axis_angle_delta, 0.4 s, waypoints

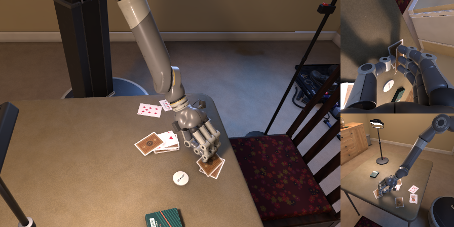R 794 -283 744, 71 -7 -70, 69 -6 72, 5, tips 0 -16 175, 30 10 178, 0 12 178, -30 11 178. Camera 965 -849 1479, -36 61 -71, 81 58 9

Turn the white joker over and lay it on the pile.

position: 0.0 0.0 0.1; gripper: 1.4; thumb: 0.0 -0.3 0.1; index: 0.0 0.7 0.1; middle: 0.0 0.5 0.0; ring: 0.0 0.6 0.0
